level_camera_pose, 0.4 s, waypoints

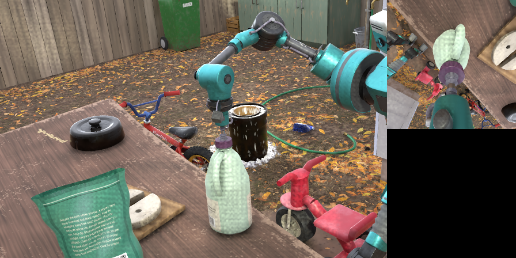R 24 542 1101, -1 100 -7, -100 -1 -10, 0. Camera 1531, -5 41 91, 99 11 0
R506635525499600493400499490000

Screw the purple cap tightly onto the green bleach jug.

R506636525500600494400499492040
